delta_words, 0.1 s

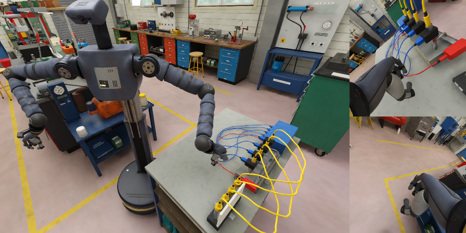R -857 685 658, 3 99 -11, -99 4 10, 17, tips 17 25 106, 17 69 108, 6 43 74, -10 40 66, -21 40 59. L 203 701 546, 6 100 -4, -76 2 -65, 16, tips 17 -25 106, 17 -69 108, 6 -43 75, -10 -40 66, -21 -39 59. Base. Camera 807, -3 59 81, 100 4 0

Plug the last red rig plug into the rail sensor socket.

R right 0t500500500i500500500m500500500r500500500l500500500 L left 29 up 4 away 20 cw 9t500501500i500500500m500500500r500500500l500500500
